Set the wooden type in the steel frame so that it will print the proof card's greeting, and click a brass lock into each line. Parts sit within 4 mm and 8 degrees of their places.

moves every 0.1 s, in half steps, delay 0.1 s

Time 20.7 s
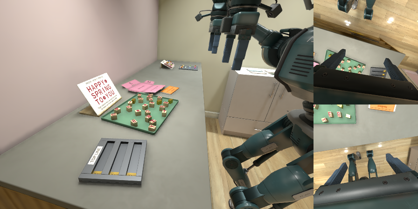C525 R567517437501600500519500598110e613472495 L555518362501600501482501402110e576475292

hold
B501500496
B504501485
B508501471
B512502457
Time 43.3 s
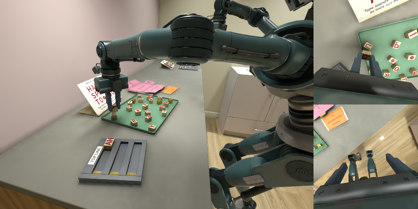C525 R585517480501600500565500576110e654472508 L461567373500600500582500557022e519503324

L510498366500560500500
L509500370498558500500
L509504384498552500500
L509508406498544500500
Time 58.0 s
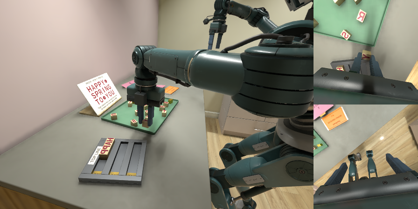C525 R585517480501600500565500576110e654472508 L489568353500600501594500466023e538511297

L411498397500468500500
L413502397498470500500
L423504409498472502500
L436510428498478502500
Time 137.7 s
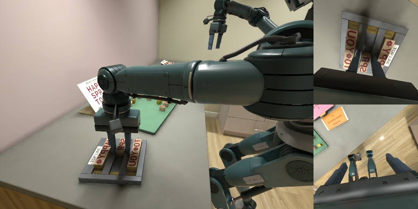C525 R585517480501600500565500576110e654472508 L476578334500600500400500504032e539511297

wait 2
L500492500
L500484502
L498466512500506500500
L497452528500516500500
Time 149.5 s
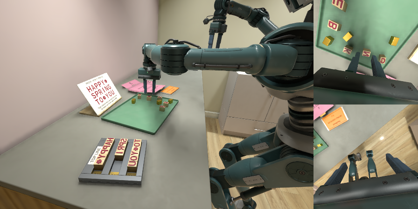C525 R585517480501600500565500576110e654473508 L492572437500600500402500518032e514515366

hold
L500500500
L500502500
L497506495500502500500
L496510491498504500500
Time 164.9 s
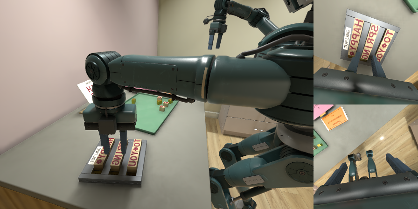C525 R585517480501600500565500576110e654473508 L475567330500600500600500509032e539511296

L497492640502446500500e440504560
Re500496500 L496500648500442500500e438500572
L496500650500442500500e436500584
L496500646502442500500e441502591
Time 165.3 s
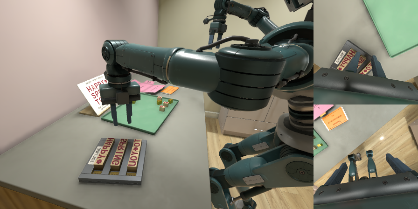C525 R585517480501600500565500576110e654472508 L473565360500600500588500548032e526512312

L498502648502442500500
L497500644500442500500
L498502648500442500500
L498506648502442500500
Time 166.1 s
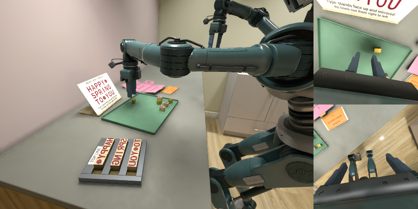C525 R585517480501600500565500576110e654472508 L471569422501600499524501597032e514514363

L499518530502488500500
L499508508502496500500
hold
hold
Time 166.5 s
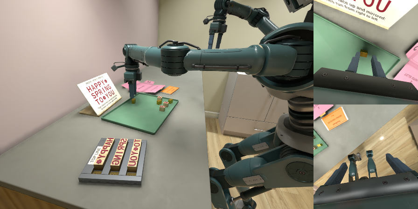C525 R585517480501600500565500576110e654472508 L471572428500600500515500599032e514516367

L500500500
hold
L499504494
L498510489
L499516492
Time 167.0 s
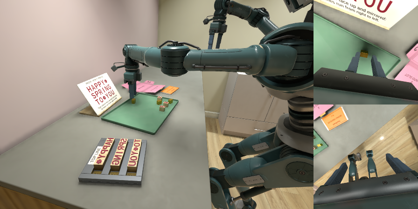C525 R585517480501600500565500576110e654472508 L471573427500600500516500599032e514516366

L501518496
L500518500
L500518500
L500514500
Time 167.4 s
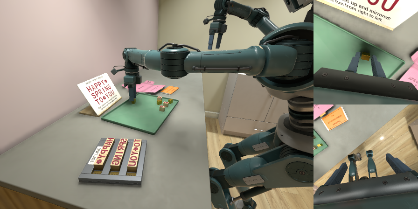C525 R585517480501600500565500576110e654472508 L471577426500600500516500599032e514518366

L500508500
hold
hold
L500500500500500500479
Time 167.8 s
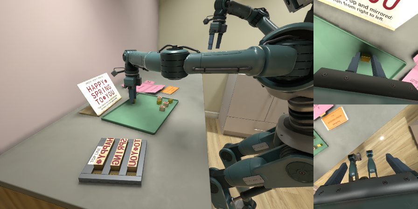C525 R585517480501600500565500576110e654472508 L471578426500600500516500599032e514518366

hold
hold
hold
hold
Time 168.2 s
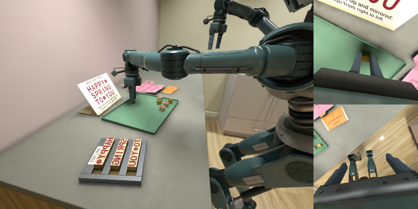C525 R585517480501600500565500576110e654472508 L471578426500600500516500599023e514518366

hold
L500494500
L500484500
L500468498500498500500
L498456489500494500500
L497456463500484500500
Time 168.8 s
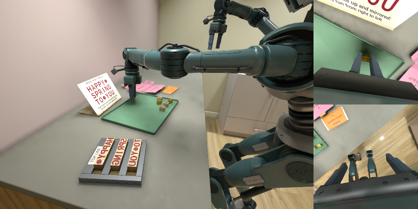C525 R585517480501600500565500576110e654472508 L471573426500600500514500599023e514516364

L496468434500472500500
L491482401500458500500
L489494380500448500500e505490391
L489500368500442498500
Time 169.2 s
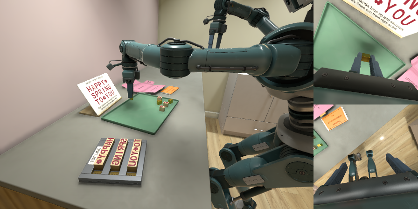C525 R585517480501600500565500576110e654473508 L470567409499600500489500599023e514513345

L490500362500440498500
L490500362500440500500
L490500362500440500500
L488500362500440500500
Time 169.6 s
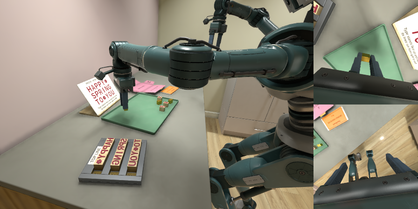C525 R585517480501600500565500576110e654473508 L468567375499600501441499581023e520513322

L490500364498442500500
L490500364498440500500
L488498362500440500500
L488498364500442500500
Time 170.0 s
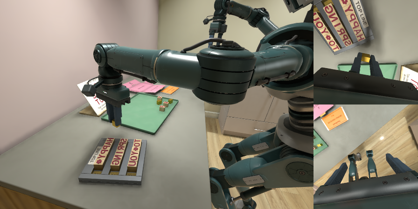C525 R585517480501600500565500576110e654473508 L466567348499600500414500551023e530512306

L489500368498442500500
L493504383498448500500
L493508405500458500500
L495520438500474500500
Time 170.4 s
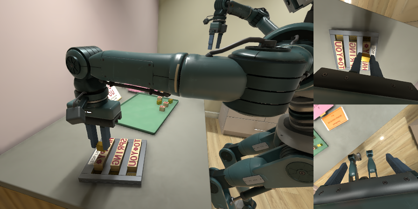C525 R585517480501600500565500576110e654473508 L464568321500600500401500513023e536512299

L497528469500488500500
L500526490
L500516498
L500506502500500500500
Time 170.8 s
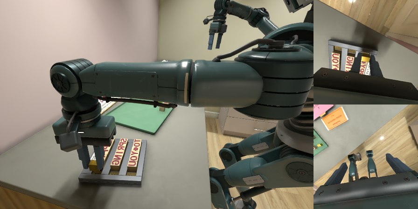C525 R585517480501600500565500576110e654473508 L464573315500600500400500504023e537512299

hold
hold
hold
L500500502
L501502504
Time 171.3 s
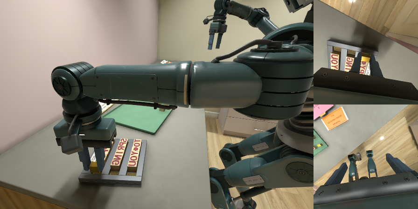C525 R585517480501600500565500576110e654473508 L464573315500600500400500503023e536512299

L501506504
L502508502
L500508502
L500508500
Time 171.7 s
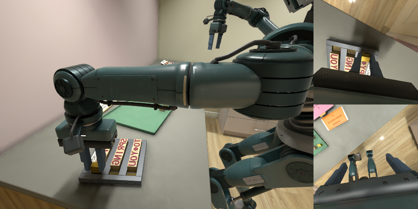C525 R585517480501600500565500576110e654473508 L464575316500600500400500504023e536512299

L500510500
L500510500
L500506500
hold
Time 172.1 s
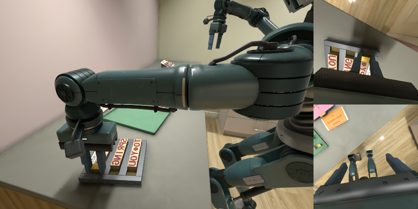C525 R585517480501600500565500576110e654473508 L464577316500600500400500503023e536512299

hold
L500510500
L500522498
L500526498
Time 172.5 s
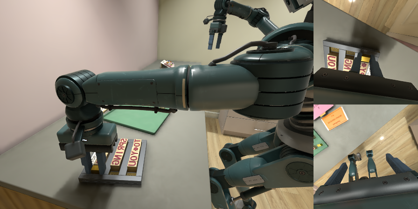C525 R585517480500600500565500576110e654472508 L464577316499600500400499503023e536512299

L500532500
L502532500
hold
L502528500499502496500
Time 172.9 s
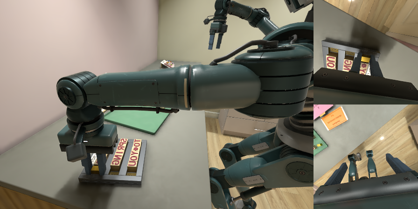C525 R586517480500600500565500576110e654473508 L464578316499600500400499503023e536512299

hold
hold
L502518500
L502508498
L502502500
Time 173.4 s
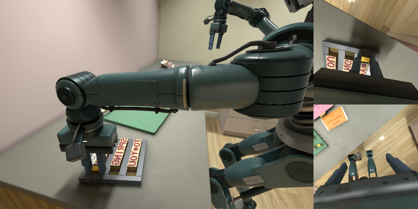C525 R585517480500600500565500576110e654473508 L464578316500600500400500503023e536513300

L500496500
hold
hold
L500498500498500500510
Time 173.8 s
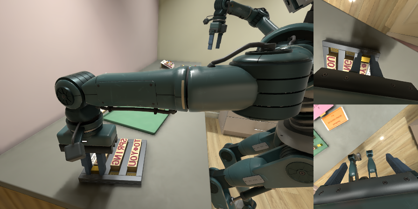C525 R585517480501600500565500576110e654473508 L464578316500600500400500504023e536513300

hold
L502500500
hold
hold
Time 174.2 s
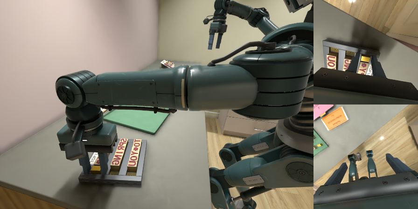C525 R585517480501600500565500576110e654472508 L464578316500600499400500504033e536512300

hold
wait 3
L500494500
L500484500
L503466509500506500500
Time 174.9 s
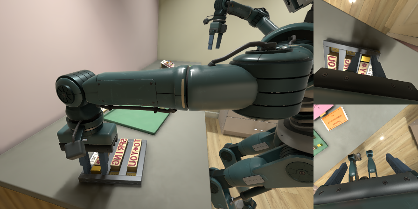C525 R585517480501600500565500576110e654473508 L464576316500600499400500504033e536512299

L508450522500514500500
L519450550500532500500
L532458581500550500500
L542474607500566500500
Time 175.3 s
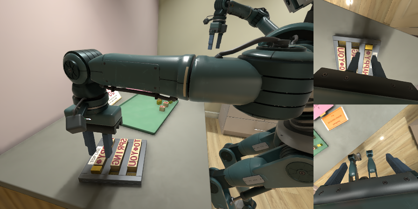C525 R585517480501600500565500576110e654473508 L468566327500600499404500527033e537511298

L549492621500574500500
L552500631500580498500
L554500632500582498500e468502533
Re500496500 L552500631502580498500e464498540
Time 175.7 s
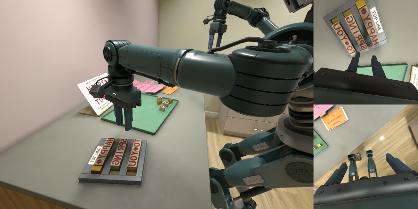C525 R585517480501600500565500576110e654472508 L479565354500600499436501577033e532512303

L552502629502580498500e458500551
L552502629500580500500e455502561
L552500629500580500500
L552500631502580500500
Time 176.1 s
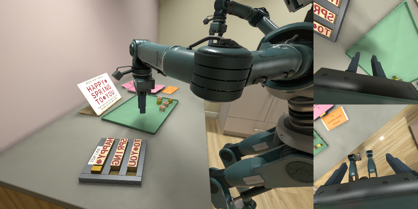C525 R585517480501600500565500576110e654472507 L490565383500600499493501600033e523512317

L552502629502578498500
L552504627500578498500
L551510625500578500500e470504608
Re500504502 L544522607502566500500e481504592
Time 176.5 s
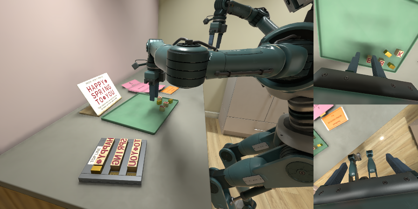C525 R585517480501600500565500576110e654472508 L502567415500600500556500583033e515513339

L535532588502554500500
L521526555502534500500
L510516526502516500500
L503508509
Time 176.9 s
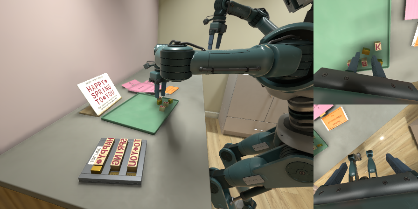C525 R585517480501600500565500576110e654473508 L506572425500600500573500569033e513515351

hold
L500500500500500500500
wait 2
L499504494500502500500
L498510489500504498500
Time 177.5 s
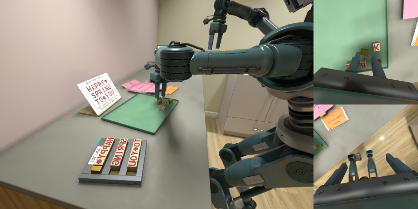C525 R585517480501600500565500576110e654473508 L506572425500600500573500568033e513516351

L497516491
L498518498
L500520500
L500518500
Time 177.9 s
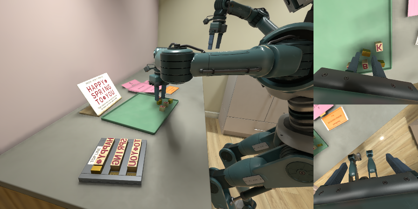C525 R585517480501600500565500576110e654473508 L506575424501600500574499567033e513517350

L500514500
L500508500
L500504500
hold
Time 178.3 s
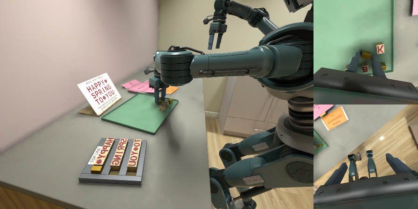C525 R585517480501600500565500576110e654473508 L506578424500600500574499567033e513518350

L500500500500500500479
hold
hold
hold
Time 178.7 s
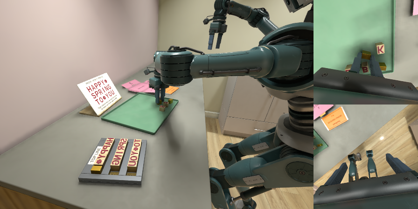C525 R585517480501600500565500576110e654473508 L506578424500600500574499567023e513518350

hold
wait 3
L500494500
L500484500
L499468496
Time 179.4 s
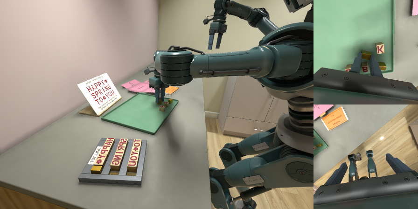C525 R585517480501600500565500576110e654473508 L506577424501600500574499567023e513517350

L496456487500502500500
L490458464500508500500
L481468436498514500500
L470482405498518502500
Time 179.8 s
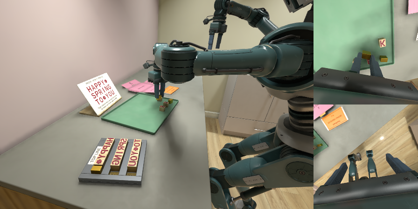C525 R585517480501600500565500576110e654473508 L504568416500600500578500563023e514514342

L464494382500524502500
L460500371500526500500
L459500365498528500500
L459500365498528500500
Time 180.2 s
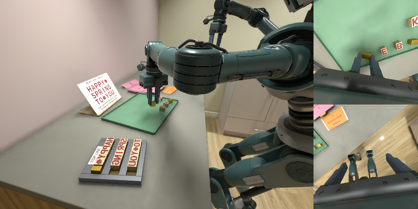C525 R585517480501600500565500576110e654473508 L496567388500600500588500547023e522513319

L459500365498528500500
L459500367498528500500
L459500365498528500500
L459500365500528500500
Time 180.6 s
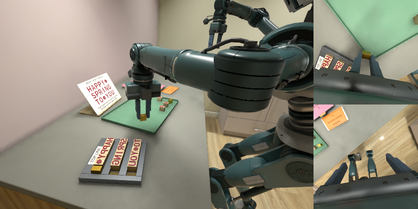C525 R585517480501600500565500576110e654473508 L487567358500600500596500527023e534512301

L461500367500528500500
L459498367498528502500
L460500371498526502500e534498471
L466504386498524500500e524502480
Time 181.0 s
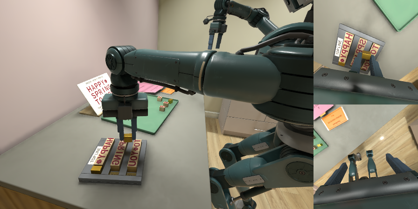C525 R585517480501600500565500576110e654473508 L478568326500600500600500505023e544510293

L474508408500520500500e512502488
L482518440500514500500
L490528468
L496524491
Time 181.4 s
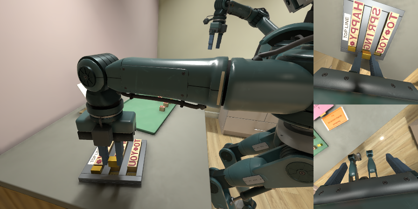C525 R585517480501600500565500576110e654473508 L475571314500600500600500497023e545511292

L500514500
L500508502
L500502500
hold
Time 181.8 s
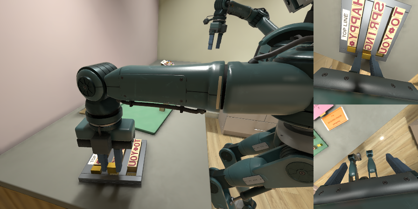C525 R585517480501600500565500576110e654473508 L475573314500600500600500497023e545511292

hold
L500500502500502500500
L501502504
L501504506
L501506506
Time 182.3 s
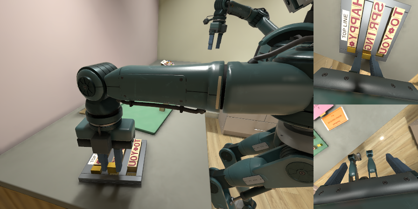C525 R585517480501600500565500576110e654473508 L475574315500600500600500496023e545511292

L501508504
L500510502
L500510500
L500508500
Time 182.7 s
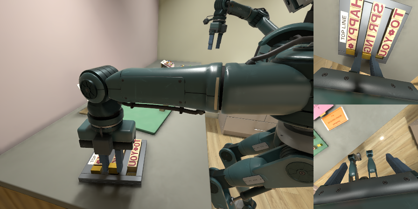C525 R585517480501600500565500576110e654473508 L475576315500600500600500496023e545511292

L500506498
L500504498
L500502500
hold
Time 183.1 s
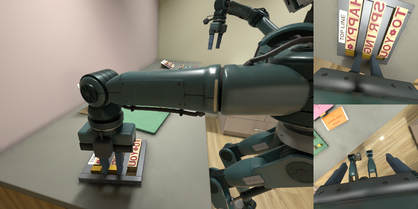C525 R585517480501600500565500576110e654473508 L475577315500600500600500496023e545511292

hold
L500510502
L500520502
L500524500
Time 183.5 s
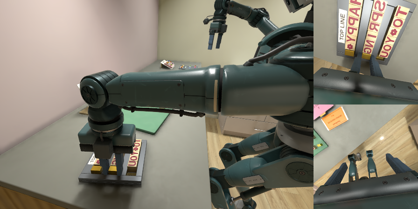C525 R585517480500600500565500576110e654473508 L475577315499600500600501496023e544511292

L500530500
L502528502
hold
L502526502
hold
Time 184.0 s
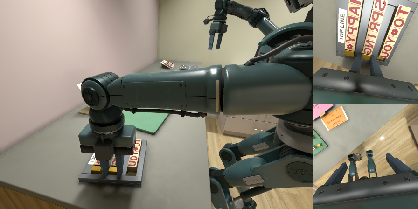C525 R586517480500600500565500576110e654473508 L475578315499600500600501496023e544511292

L500524502
L500516502
L502506502
L502500502
L500496502
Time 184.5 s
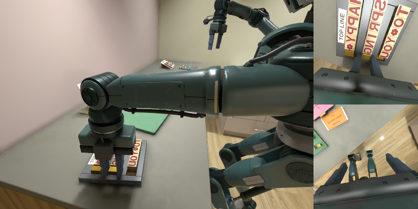C525 R585517480501600500565500576110e654473508 L475578315500600500600500496023e545511292

hold
hold
L500496502500502498510
L500498502
L500500500498500500500
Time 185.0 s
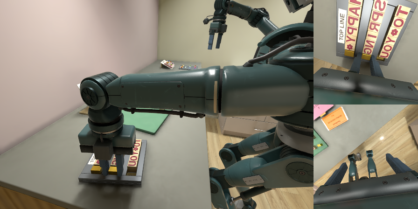C525 R585517480501600500565500576110e654473508 L475577315500600500600500495033e544511292

hold
hold
hold
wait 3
L500494500
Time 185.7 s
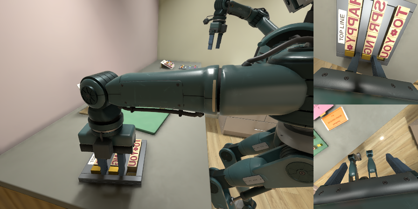C525 R585517480501600500565500576110e654473508 L475578315500600499600500496033e544511292

L502486502
L504466509500498500500
L510450522500494500500
L523450553500488500500
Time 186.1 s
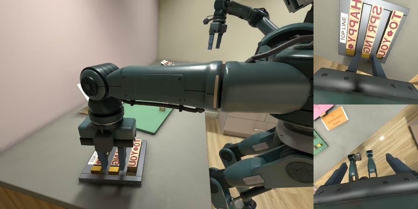C525 R585517480501600500565500576110e654473508 L477569319500600499600500499033e545510292

L536460584500482500500
L545476610500476500500
L552490627500472500500
L557500634502470500500
